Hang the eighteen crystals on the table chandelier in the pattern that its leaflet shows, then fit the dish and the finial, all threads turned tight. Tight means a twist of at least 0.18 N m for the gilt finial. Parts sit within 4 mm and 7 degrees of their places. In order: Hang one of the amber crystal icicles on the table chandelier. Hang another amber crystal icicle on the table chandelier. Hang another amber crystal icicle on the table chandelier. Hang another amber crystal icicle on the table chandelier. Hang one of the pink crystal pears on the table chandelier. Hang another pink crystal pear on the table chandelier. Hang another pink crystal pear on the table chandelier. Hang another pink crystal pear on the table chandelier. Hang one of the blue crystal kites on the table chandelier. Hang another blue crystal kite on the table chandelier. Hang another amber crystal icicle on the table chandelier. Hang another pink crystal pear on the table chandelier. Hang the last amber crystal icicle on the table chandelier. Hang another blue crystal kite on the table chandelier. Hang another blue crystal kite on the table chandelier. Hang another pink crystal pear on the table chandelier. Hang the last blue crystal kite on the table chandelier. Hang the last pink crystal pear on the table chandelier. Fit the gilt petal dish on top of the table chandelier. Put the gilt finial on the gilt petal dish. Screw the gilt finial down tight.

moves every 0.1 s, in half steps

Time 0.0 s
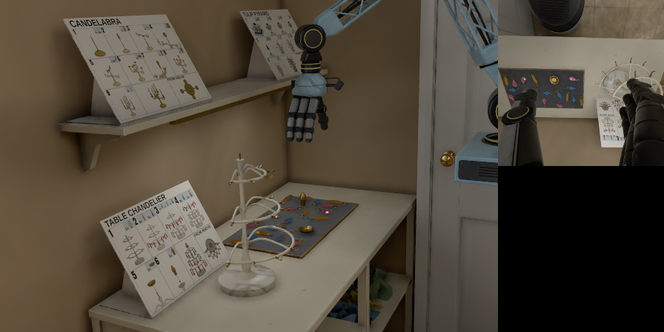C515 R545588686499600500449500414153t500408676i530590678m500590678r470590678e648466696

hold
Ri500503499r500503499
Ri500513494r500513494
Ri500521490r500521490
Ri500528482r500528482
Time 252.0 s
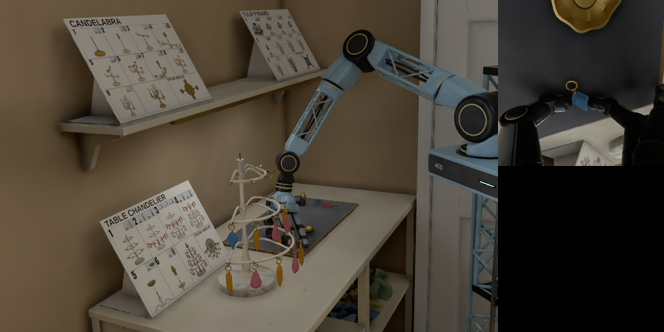C515 R515694721482597482552494415024t500474657i530625657m500520660r470624657e598536745

Rt500503501m500495500
Rt500499501m500498499
Rt500501499i500497503m500495497r500497503
Ri500494505r500494505
Rt500503500i500493506m500495498r500493506
Ri500492506r500492506
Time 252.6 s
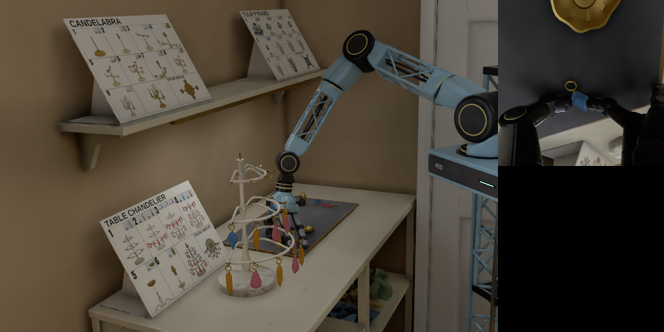C515 R516694721482597482552494415022t500474656i530620661m500519660r470620661e598536745

Ri500492506r500492506
Ri500493505
hold
hold
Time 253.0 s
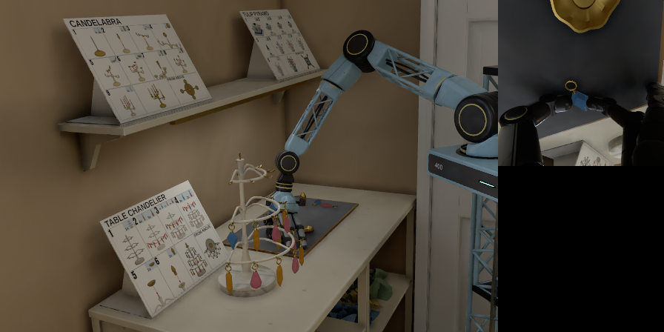C515 R516694721483597482552493415022t500474657i530615664m500519660r470612667e598536746

R502498499
R502488499
R501468497502498499500
R503450492t500504499i500497502m500495499r500498501
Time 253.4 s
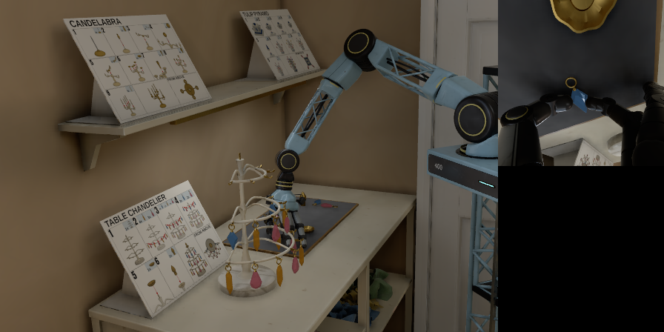C515 R516691721483597482552493415020t500475658i530612667m500517660r470612667e599534745

R510438475505494497500i500494504m500495498r500495503
R521436458508490494500i500493504m500496499r500494504
R530428435512488492500i500493504r500493504
R540420424512490492500t500504498i500493504m500495498r500493504
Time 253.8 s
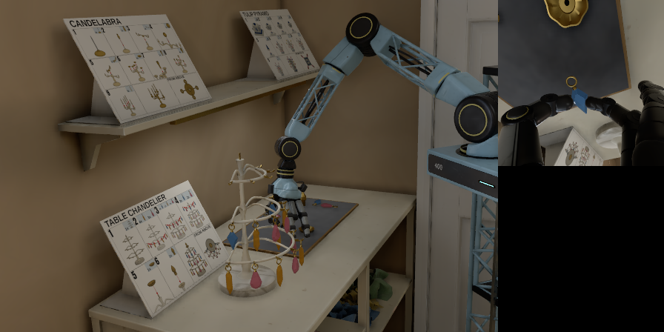C515 R520678713487598486557496418019t500475658i530605671m500517660r470606671e599519737

R544412415512492494500t500505498i500493504m500493497r500494503
R544410410512494494500t500505497i500493504m500492496r500493503
R540410406512494494500t500506497i500494503r500494503
R537412405512494492500m500491496r500495502
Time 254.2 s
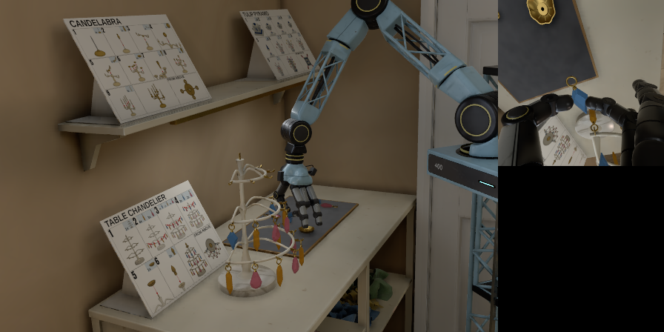C515 R528660695491599495561502421019t500475658i530598675m500517660r470598674e599497716

R534412404512496492500i500497501r500497502
R531414401512498492500
R524414398512498494500
R520414398514498493500
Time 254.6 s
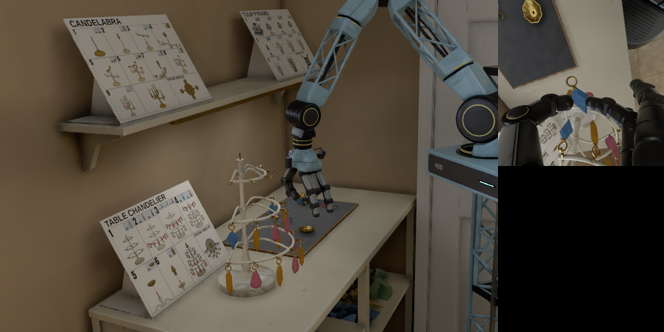C515 R534642676494600503563506422019t500475658i530595676m500517660r470596676e604481696

R515416396513498491500
R507418395515498490500
R499420393515500490500
R489422391516500492500
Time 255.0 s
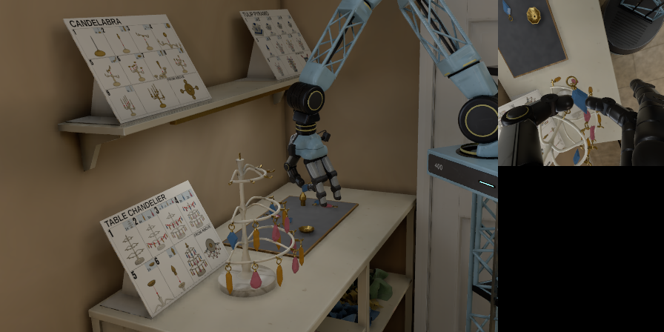C515 R536625655499599514564511424019t500475658i530595676m500517660r470595676e609472678

R480426391517500489500
R472428391519502488500e464510447
R457436394519502488500
R445442396519502488500
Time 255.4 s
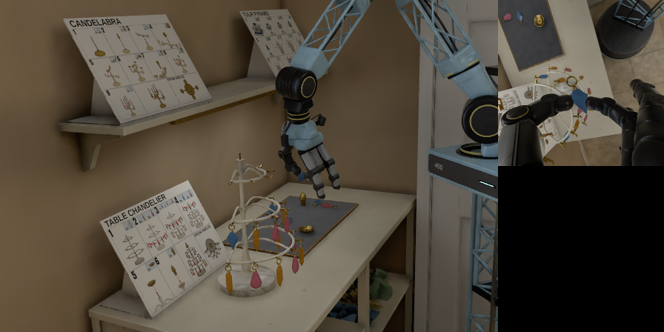C515 R531610633506596526564516425019t500475658i530595676m500517660r470595676e603473666

R430452401520502487500
R417462408522500486500
R406478420521500485500
R398492433521498485500
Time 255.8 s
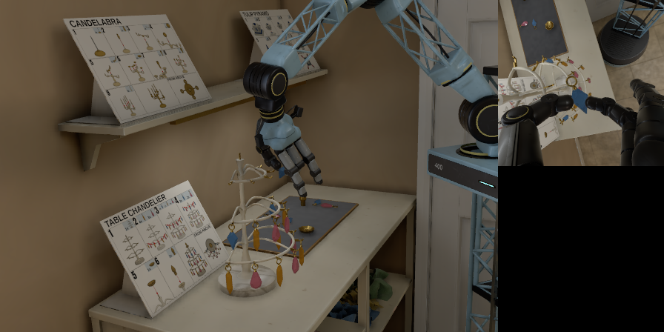C515 R516602615515591539566520427019t500475658i530595676m500517660r470595676e584485653

R396508450520498487500
R397518465521496489500e408610430
R398528480520494490500e417614430
R396540494517492489500e436610414
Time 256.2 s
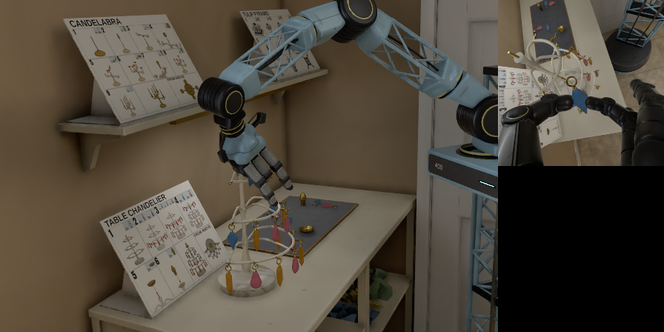C515 R495604607522583551569523432019t500475658i530595676m500517660r470595676e566507638

R405546503515490490500e455596406
R428538505512490494500e470576423
R453528508510492497500
R471518510
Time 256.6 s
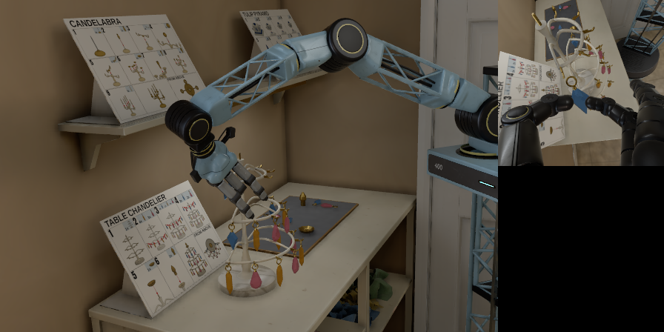C515 R480611608525577559574524437019t500475658i530595676m500517660r470595676e558524624

R484512508
R495504503503498501500t500505497i500499500m500494497r500499500
Rt500503498i500501500m500497499r500500499
Ri500504498r500503498
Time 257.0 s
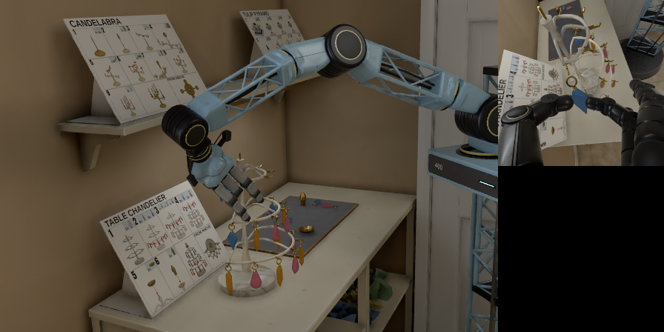C515 R478612608524576560575525439019t500476658i530594676m500517660r470594676e557526623

Ri500506498r500506497
Ri500505497r500506497
R499500503
R501504511i500503498r500503499
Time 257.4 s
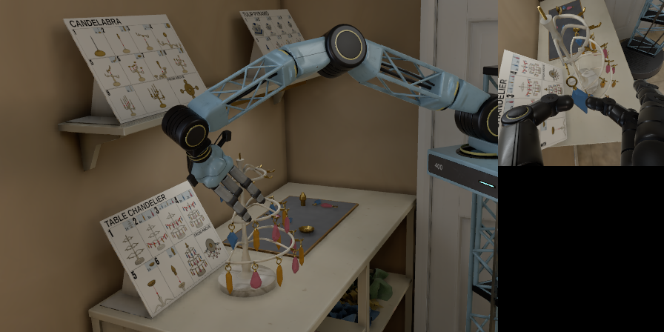C515 R478612609524576560575525439019t500476657i530600674m500518661r470600673e557526623

R502508521501500497500
R503510523502500495500
R500510518502500495500
R502510513504500495500
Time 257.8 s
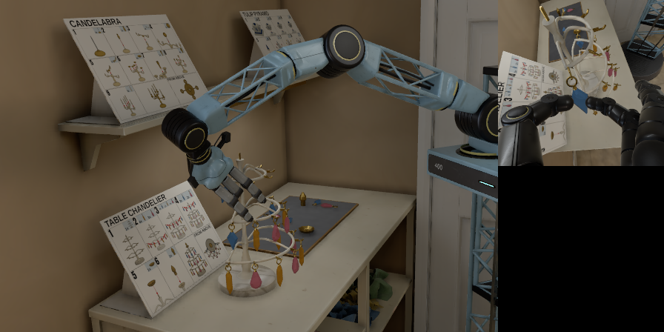C515 R478614613526575561576524439019t500476657i530602672m500518661r470602673e556527624

R504510512505500497500
R503512510505500497500
R501512506506500499500
R500512504504502500500
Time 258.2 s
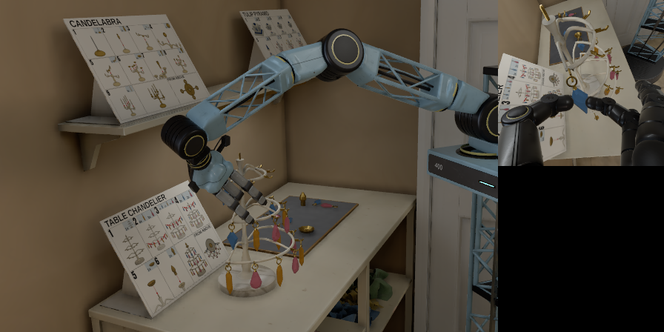C515 R479616615527572564576525440019t500476657i530602672m500518661r470602673e556529623

R502510504504502500500
R501508506
R501506506503500501500
hold
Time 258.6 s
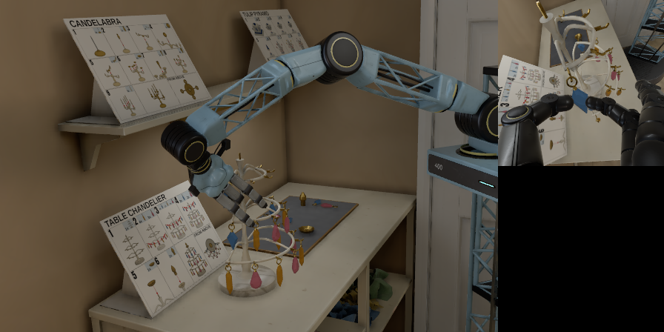C515 R479618616527571565575526440019t500476657i530602672m500518661r470602673e555530623

hold
hold
hold
Rt500501500m500499500
Rt500499500m500501500
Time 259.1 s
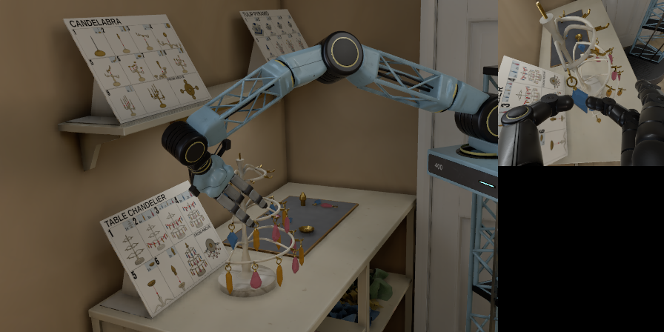C515 R479618616527570566575527440019t500476657i530602672m500518661r470602673e555530623

hold
Rt500498500m500501500
Rm500502500
Rt500497500i500504498m500504500r500504498
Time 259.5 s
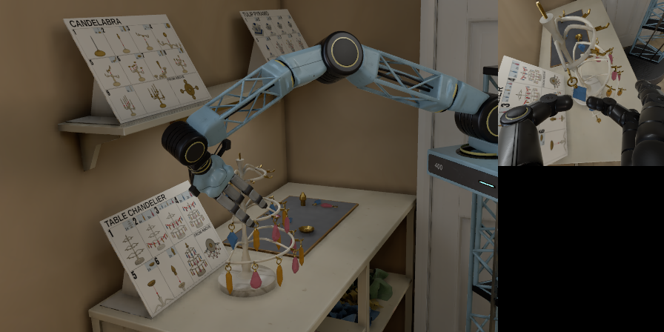C515 R479618616527570566575527440022t500474657i530602672m500519661r470602673e555530623

Rt500494500i500513492m500508499r500513492
Rt500491500i500517489m500510499r500516489
Rt500493501i500516489r500515489
Rt500496501i500511492r500511491
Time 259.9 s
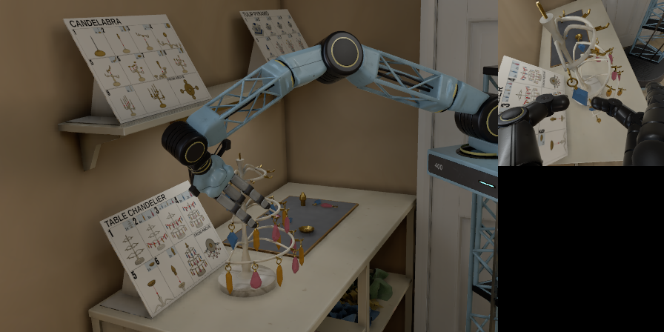C515 R479618616527570566575527440038t500468657i530618663m500528660r470617663e555530623

Rt500500501i500506495r500507494
Ri500503497m500501500r500505496
Rt500501500
Ri500504497
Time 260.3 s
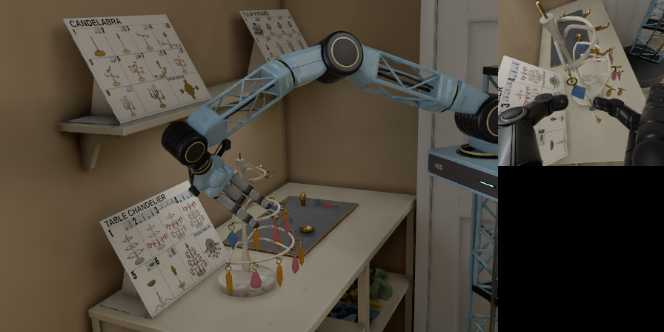C515 R479618616527570566575527440040t500467658i530621661m500530660r470624657e555530623

Ri500503497
Ri500504496
hold
hold
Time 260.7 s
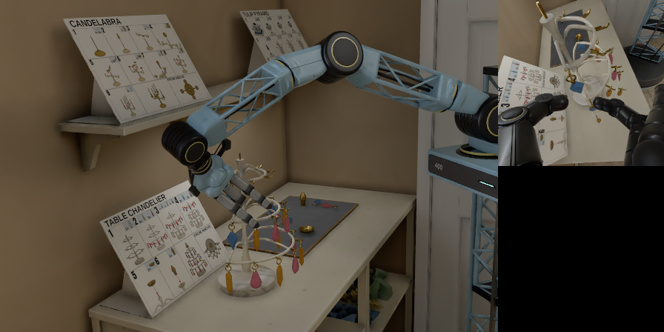C515 R479618616527570566575527440040t500467658i530624657m500530660r470625657e555530623

hold
hold
R499498498
R497494495
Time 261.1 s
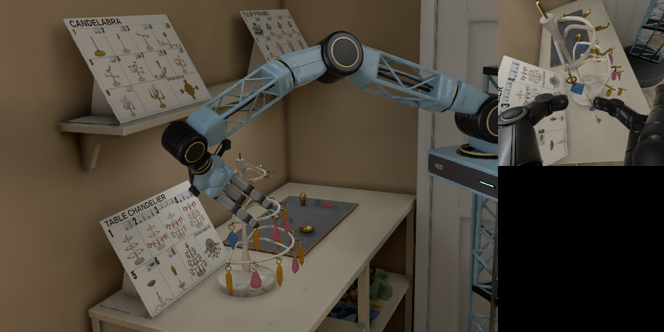C515 R479618616527570566575527440040t500467658i530625657m500530660r470625657e555530623

R496486488498502501500
R497472481497504504500
R500456478493508508500
R519442484486514516500e519438546
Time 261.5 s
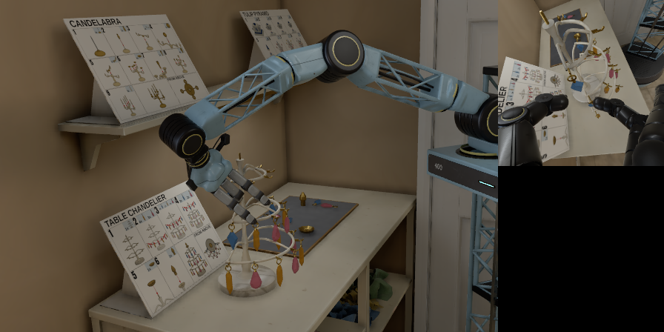C515 R478613612527573563573527437040t500467658i530625657m500530660r470625657e556529622

R541434497478518523500e533402591
R558438517477520525500e549382605
R565452527479520524500
R566466532478520523500
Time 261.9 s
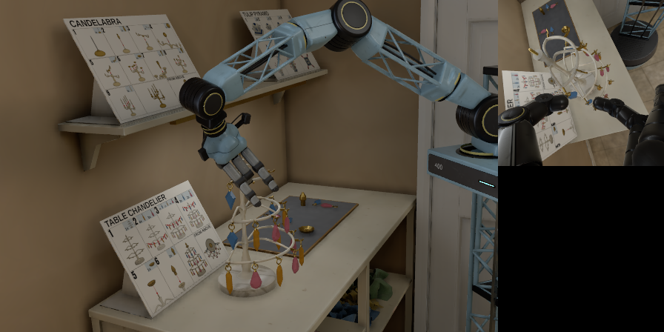C515 R488602614521585549559529425040t500467658i530625657m500530660r470625657e565507640

R570476541478520523500
R575480551480520522500
R580486560480522522500
R583492566480524523500
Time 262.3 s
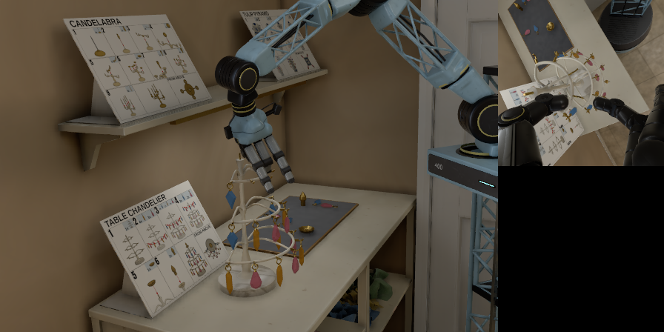C515 R503598623512593535543527414040t500467658i530625657m500530660r470625657e584486654

R584498576482524522500
R585506584482526522500
R583516592484528522500e615438540
R579522599486528521500
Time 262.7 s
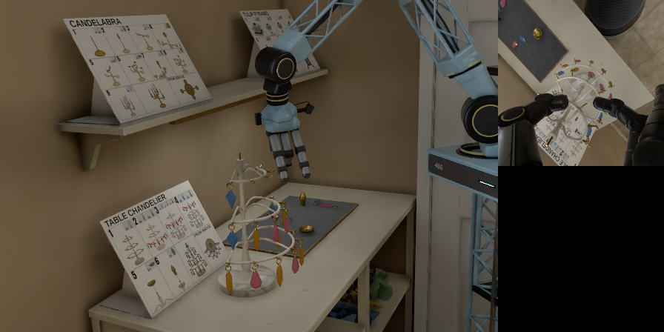C515 R520600639500597523522522405040t500467658i530625657m500530660r470625657e608470663

R572530602487528518500
R567536605489530514500
R559544607491532513500
R552548611493534513500
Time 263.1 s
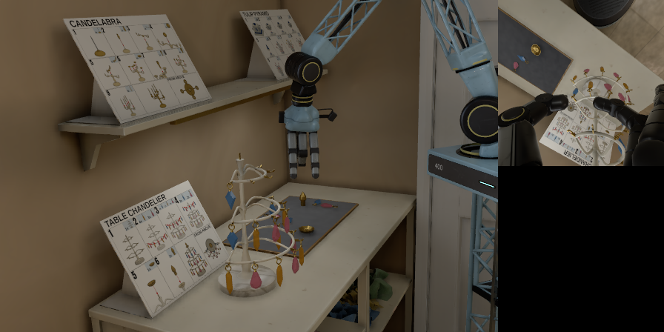C515 R533607661492598516499516401040t500467658i530625657m500530660r470625657e624463667

R545554610492534511500
R537560609493534508500
R529564611495536507500
R522566610496536506500
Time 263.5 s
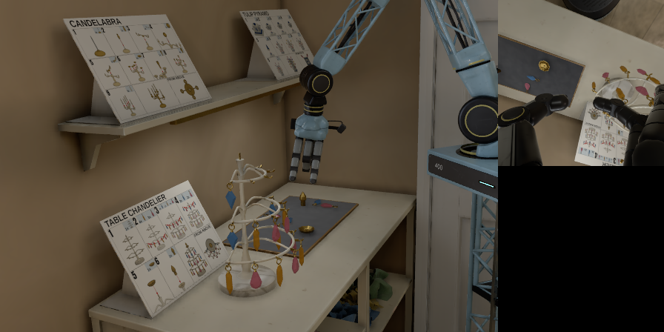C515 R541619683489599513473509404040t500467658i530625657m500530660r470625657e625464673

R515570609496538505500
R508572608496538505500
R501576607496540505500
R497576605497542504500e442548563
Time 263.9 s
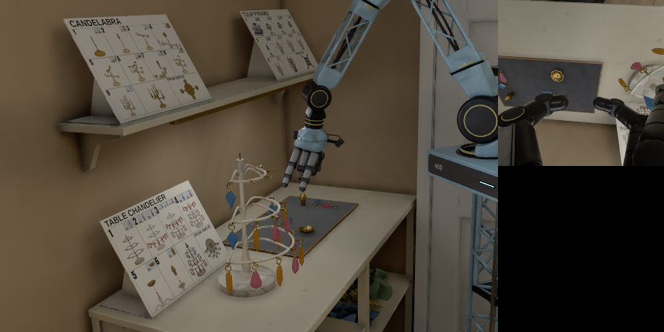C515 R544634706490599511448504415040t500467658i530625657m500530660r470625657e615471685

R492578603497542504500e440554564
R485580602497542504500
R481580599498544505500
R477580597498546505500
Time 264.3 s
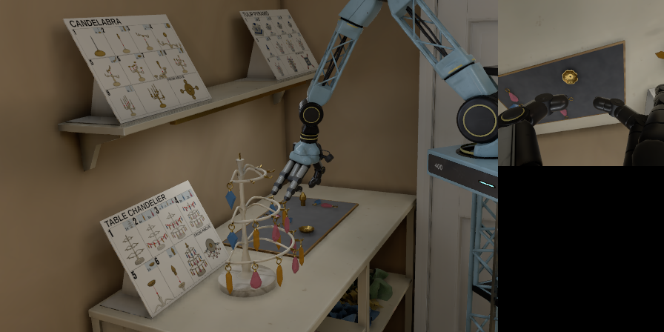C515 R541651727491599511424501435040t500467658i530625657m500530660r470625657e603483699

R475580596501546506500
R472582595501548506500
R467582591504548507500
R467582589505550506500
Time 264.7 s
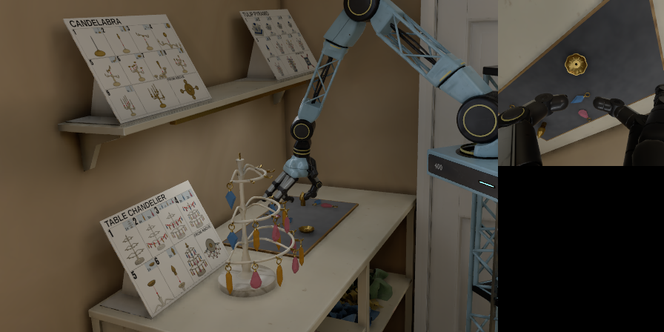C515 R536667747492599514407497464040t500467658i530625657m500530660r470625657e591498708

R465578585508550507500
R466574578508548507500
R468562565510540506500
R475548548509532504500
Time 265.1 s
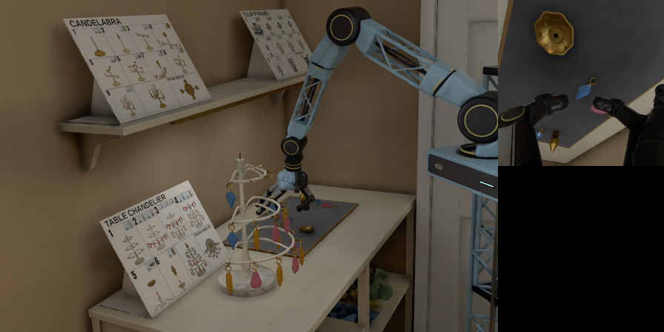C515 R530682763494598520400494497040t500467658i530625657m500530660r470625657e578515711

R481530530508522503500
R488518517505512502500
R492508506504506500500
hold
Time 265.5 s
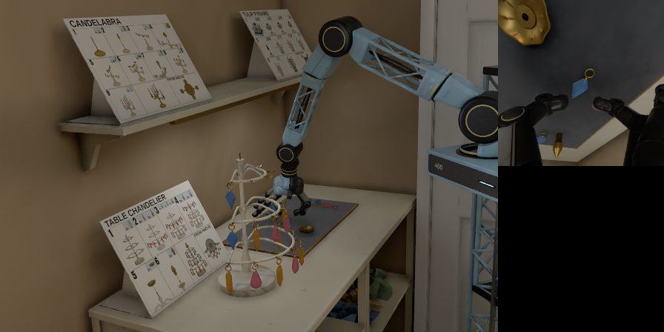C515 R528687768495597524401493508040t500467658i530625657m500530660r470625657e573521709

hold
hold
hold
R500506496
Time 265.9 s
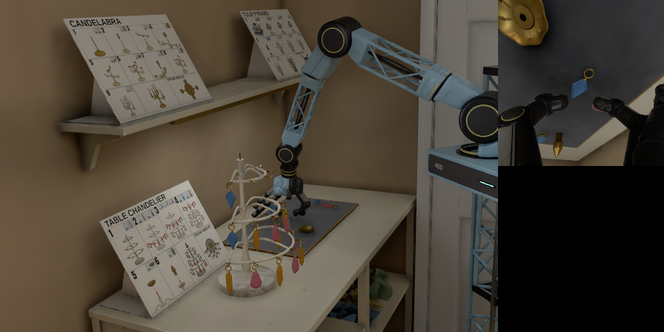C515 R528687768495597525401493509040t500467658i530625657m500530660r470625657e572521708

R502512490
R502518490
R500520491
R500522496
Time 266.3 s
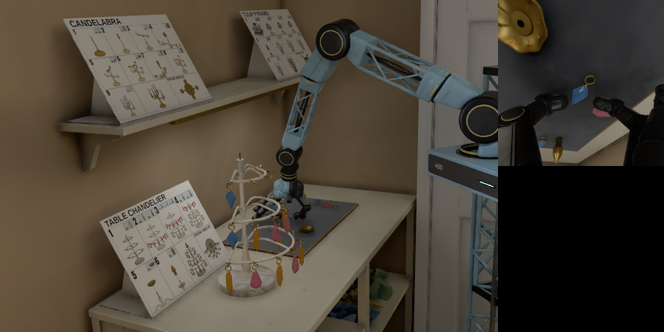C515 R528690766495597525401493508040t500467658i530625657m500530660r470625657e570523707

R501522497
R500516500
R500510500
hold
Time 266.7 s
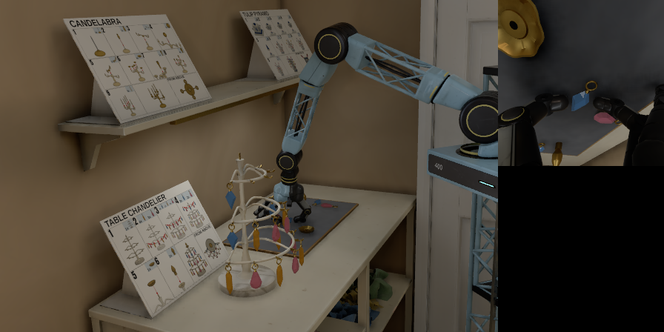C515 R528693766496597525401493508040t500468657i530625657m500530660r470625657e569526707

hold
Rt500499501
R499504498
Rt500501501m500498500
Rt500505501m500495500
hold
Rm500495500
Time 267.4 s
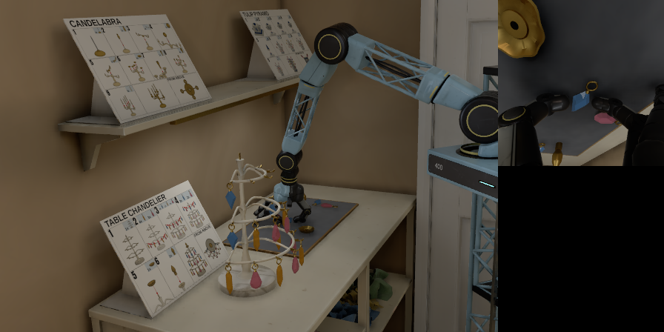C515 R528693766496597525401494508033t500470657i530625657m500527660r470625657e569526707

Rt500503501m500495500
Rm500495500
Rt500502501m500495500
Rt500503501m500495500
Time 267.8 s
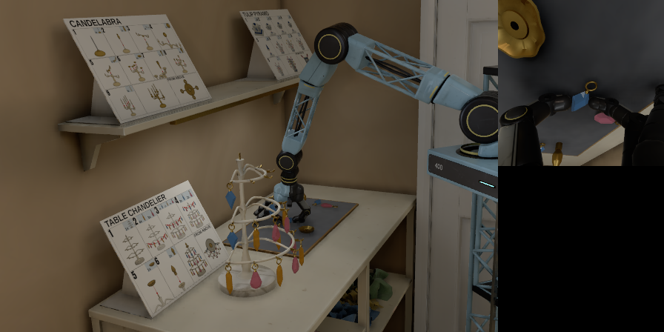C515 R528693766496597525401494508026t500473657i530625657m500521660r470625657e569526707

Rt500504501m500495500
Rm500498500
Rt500501499i500499501m500497498r500499501
Rt500501499i500495505m500495497r500495504
Ri500493506r500493506
